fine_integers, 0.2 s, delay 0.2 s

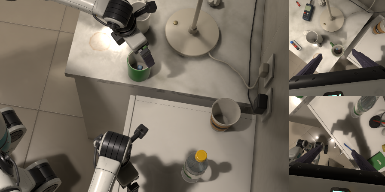R 310 -385 188, 0 0 -100, 0 -100 0, 128. L 582 -97 182, 26 0 -97, 0 -100 0, 128. Camera 155 -638 1473, 25 28 -93, 81 -58 4
31045,-38504,18780,31403,4,8,12800,58164,-9738,18165,-31121,-61,-4036,12800

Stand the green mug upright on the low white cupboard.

31047,-38510,18772,31418,6,5,12800,60180,-10072,16677,-31060,72,-4903,12800
